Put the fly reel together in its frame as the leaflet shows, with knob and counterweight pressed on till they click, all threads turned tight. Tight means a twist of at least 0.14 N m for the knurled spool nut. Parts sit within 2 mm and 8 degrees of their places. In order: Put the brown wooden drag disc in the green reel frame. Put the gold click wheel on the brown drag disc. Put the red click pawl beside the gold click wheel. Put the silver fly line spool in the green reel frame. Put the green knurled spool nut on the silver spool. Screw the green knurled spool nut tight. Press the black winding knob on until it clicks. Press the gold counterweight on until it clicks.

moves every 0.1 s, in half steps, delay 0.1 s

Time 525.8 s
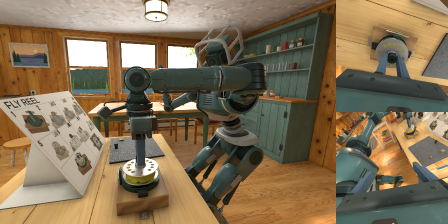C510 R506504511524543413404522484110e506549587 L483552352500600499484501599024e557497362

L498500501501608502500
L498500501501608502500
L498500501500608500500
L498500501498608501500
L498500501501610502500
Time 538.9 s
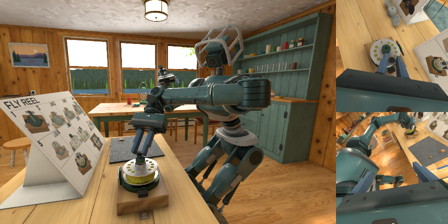C510 R506504510524543413404522484110e506549587 L480550359475569432406500535022e560506360

L502458523500504500508e499478503
L494460553500516500500
L488478581502528499500
L482500596501534497500
L481514599501536497500
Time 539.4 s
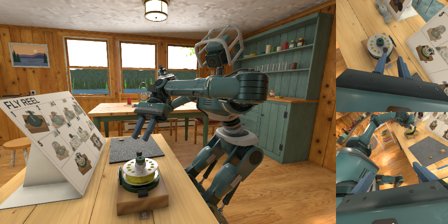C510 R506504510524543413404522484110e506549587 L478542373465570437413500548030e558502361

L480520601502538499500e468496516
L480522601502538499500
L480522601502538499500
L482522601502538499500
L482520601501538497500
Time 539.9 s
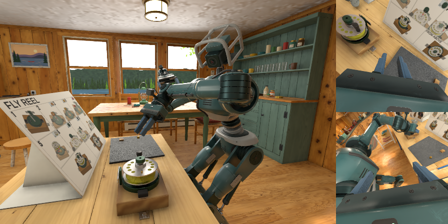C510 R506504510524543413404522484110e506549587 L473548401446571454435500576030e549502365

L481520603501538497500e455500529
L481522603502538499500e455498534
L483522602502538499500
L485520602502538499500
L485520604502538499500
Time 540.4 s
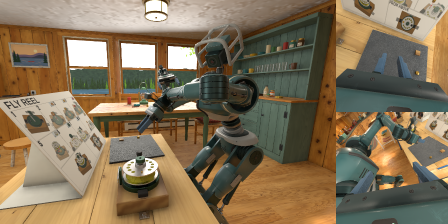C510 R506504510524543413404522484110e506549587 L468554429435572476466501594030e537503373

L486520601502536499500e461504538
L486520595502534499500
L487514575502528499500
L492510554502520499500
L498506529500512500500
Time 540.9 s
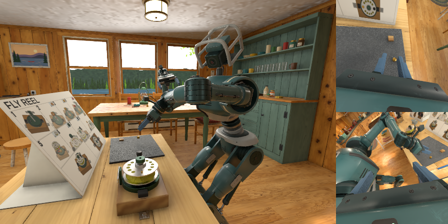C510 R506504510524543413404522484110e505549587 L464559453431573497496500600030e526506384

L499502509500504500500
hold
hold
hold
L493514498
L487528499
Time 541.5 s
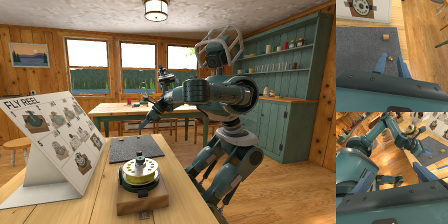C510 R506504510524543413404522484110e505549587 L464559456431573499499500600030e525507385

L483538500
L484540502
L490538502e494514507
L496528500
L498514501
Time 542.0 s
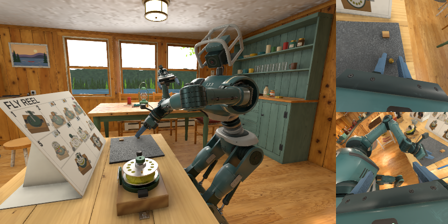C510 R506504510524543413404522484110e506549587 L460569456432573499499500600030e523512387

hold
hold
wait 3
L499498498
hold
hold
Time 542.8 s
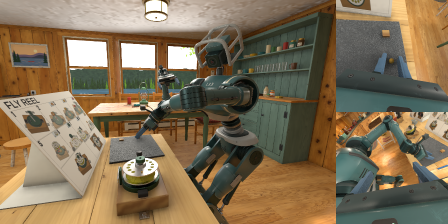C510 R506504510524543413404522484110e506549587 L460570455431573499499500600030e523512387

hold
L500500500499500498470
hold
hold
hold
hold
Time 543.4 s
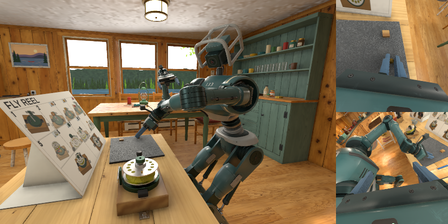C510 R506504510524543413404522484110e506549587 L460570455432573499499500600013e523512387

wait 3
L500500500
L500496500
L500474500
L500448500
L501424497
L502408493
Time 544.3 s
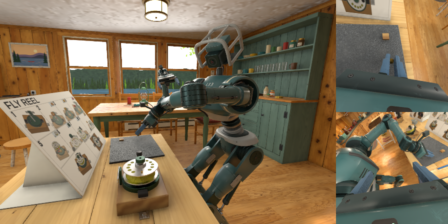C510 R506504510524543413404522484110e506549587 L460565455432573499499500600012e523509387

L507414467500498500500e530448472
L512432436500494500500
L516456411500492500500
L519478401500492500500
L521486396500492500500
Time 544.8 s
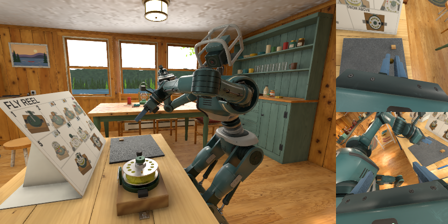C510 R506504511524543413404522484110e506549587 L463545443432573497495500600012e533499377

L521488396500492500500e581504442
L520488394500492500500e584504450
L521488396500492500500e586506455
L521486396500492500500
L521486396500492500500
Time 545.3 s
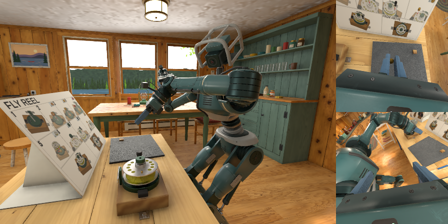C510 R506504510524543413404522484110e506549587 L469541414432573492488500599012e556501362

L520486394500492500500
L520486394500492500500
L520486394500490500500
L520486394500490500500
L521488396500492500500
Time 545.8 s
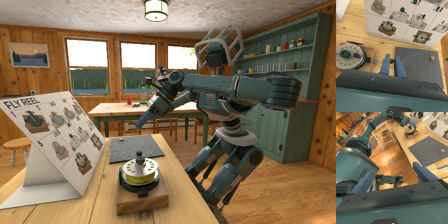C510 R506504510524543413404522484110e506549587 L474537385433573487480499598012e577506356

L521492396500492500500
L521504396500492500500
L522518398498492501500
L521536407498494501500
L517550419500496500500
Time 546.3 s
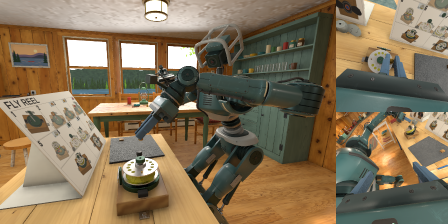C510 R506504510524543413404522484110e506549587 L480537357434573482473499596012e590510355

L511552438500496500500
L509542460
L504522482
hold
L501500502499500498500
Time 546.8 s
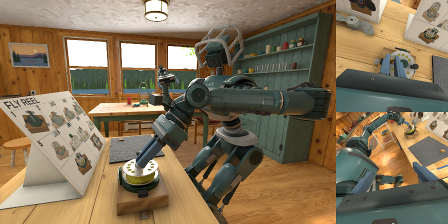C510 R506504510524543413404522484110e506549587 L483548342435573481471499596012e595512356

L501500502
hold
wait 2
L497504503
L495508504
L497510503
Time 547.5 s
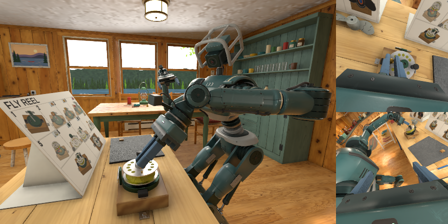C510 R506504510524543413404522484110e506549587 L483549342435573480471500596012e594512356

L501512502
L500512500
L500510500
L500506500
hold
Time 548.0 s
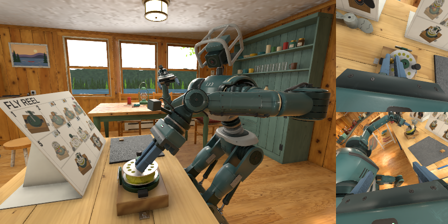C510 R506504510524543413404522484110e506549587 L482552343435573480471500596012e594512356

hold
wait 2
L500506500
L500512500
L500516500
L500520500500500500500
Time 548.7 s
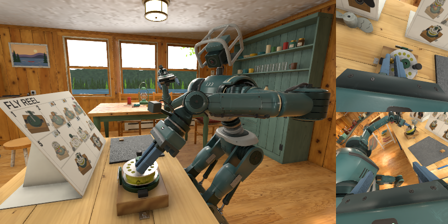C510 R506504511524543413404522484110e506549587 L483553343435573480471500596012e594512356

L501522502
L501520502
L501510502
L501502502
L501492502
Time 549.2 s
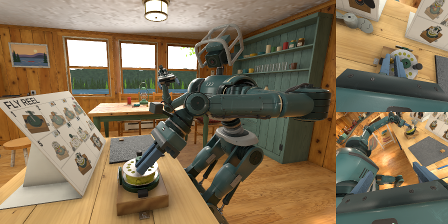C510 R506504511524543413404522484110e506549587 L483553343434572480471500596012e595512356

L500486500
L498486501
hold
hold
L498488501499500503510
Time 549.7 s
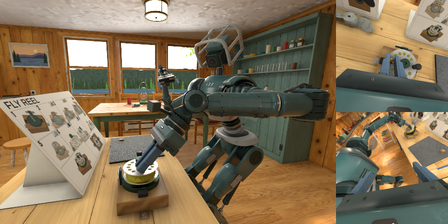C510 R506504510524543413404522484110e506549587 L483552343436574480471500596012e594512356

L500488500499500503506
hold
hold
hold
hold
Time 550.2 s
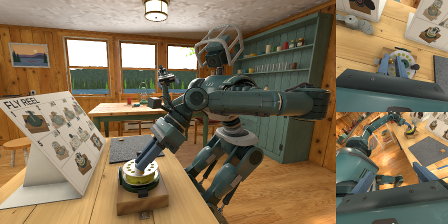C510 R506504510524543413404522484110e506549587 L482550343435573480471500596018e594512356

hold
hold
L500502500
L500504500
hold
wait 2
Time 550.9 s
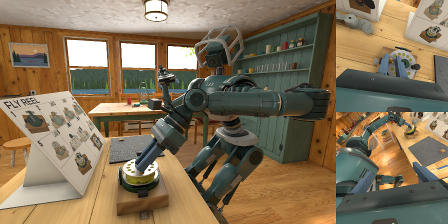C510 R506504510524543413404522484110e506549587 L483551343435573480471500596018e594512356

L506478504
L514456508500496500531
L526442514500486500500
L537442520502476499500
L541452525500470500500
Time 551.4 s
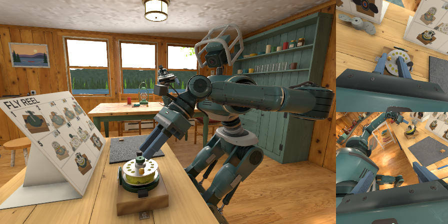C510 R506504510524543413404522484110e506549587 L487542345436573475464500593035e596512356

L538464528500466500500
L538472527502466499500
L535476525501468497500
L529480519499474498500
L520486514500482500500
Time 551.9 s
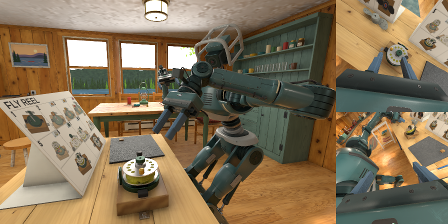C510 R506504510524543413404522484110e506549587 L497532352446573458438500578049e597511356

hold
L503498501500498500500
L500500500
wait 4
L498500501
hold
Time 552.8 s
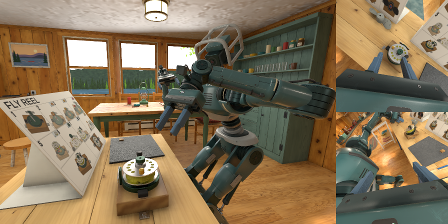C510 R506504510524543413404522484110e506549587 L499531354449573455434500575049e597511356

hold
hold
hold
hold
hold
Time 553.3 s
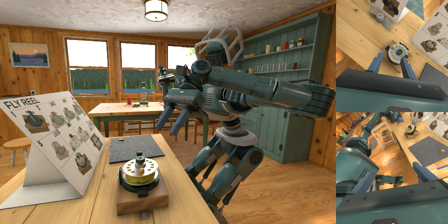C510 R506504510524543413404522484110e506549587 L499531354449573455434500575049e596511356

hold
hold
hold
hold
hold
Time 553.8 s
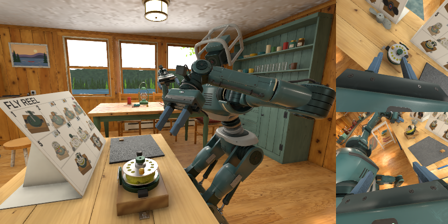C510 R506504510524543413404522484110e506549587 L499531354449573455434500575049e596511356

done
